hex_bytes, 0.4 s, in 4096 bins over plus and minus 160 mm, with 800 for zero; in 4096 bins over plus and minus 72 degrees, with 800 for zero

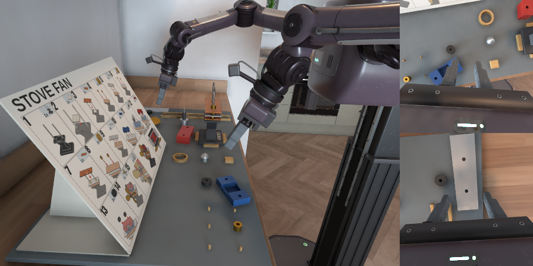R -154 319 1057, -28 96 1, 0 -1 100, 63. L 88 259 550, -44 89 13, 28 0 96, 30. Base. Camera 381, 2 40 91, 100 -5 0

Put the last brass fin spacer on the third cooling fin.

8007FC7FF8008008006CB5892A38CC800800800BA4800800800
